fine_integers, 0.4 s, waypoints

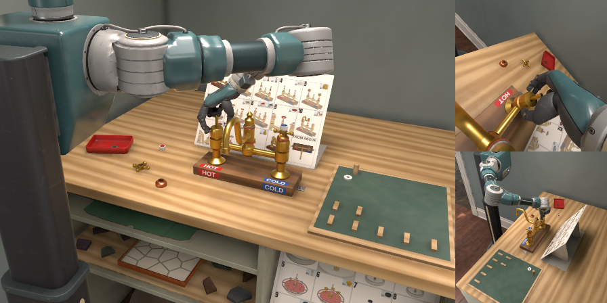R 495 -183 1001, -1 -1 -100, -13 99 -1, 42, tips 15 18 124, 24 76 126, 6 75 125, -10 40 66, -22 39 59. Base. Camera -636 -498 1512, 87 22 -45, 25 -97 2
49488,-18269,100062,2041,-31197,125,4222,1528,1826,12432,2423,7579,12575,633,7517,12540,-983,4026,6604,-2150,3932,5944,0,0,0

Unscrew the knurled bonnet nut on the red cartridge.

49520,-18318,100101,-8395,-30169,128,4253,1514,1838,12432,2422,7584,12573,634,7506,12539,-989,4020,6542,-2144,3863,5961,14,-1,0
